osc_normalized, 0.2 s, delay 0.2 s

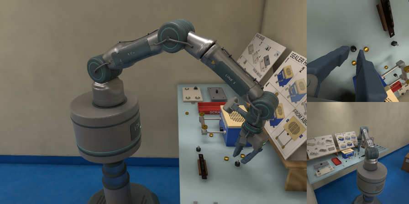R 638 -174 53, -21 18 -96, -73 63 28, 24. Base. Camera 527 -956 644, -24 87 -43, 97 25 -5

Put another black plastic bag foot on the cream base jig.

[0.000, 0.000, 0.000, 0.000, 0.000, 0.000, 0.47, 0.000, 0.000, 0.000]
